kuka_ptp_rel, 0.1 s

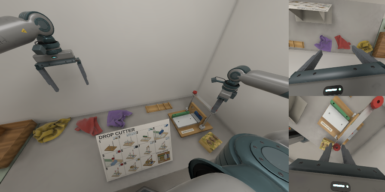R joints 83 109 -86 113 91 -87 165, 302 -663 1086, 0 0 -100, 33 -94 0, 40. L joints 107 20 -88 74 -77 102 -124, 682 99 1285, 0 0 -100, 0 100 0, 128. Torso joints 834. Base. Camera 130 -42 1569, 68 -35 -64, -46 -89 0

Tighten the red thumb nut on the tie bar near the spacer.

R: PTP_REL {A1 0.59, A2 -0.08, A3 -0.40, A4 0.15, A5 -0.19, A6 -0.25, A7 -9.56}
R: GRIP(39.6)
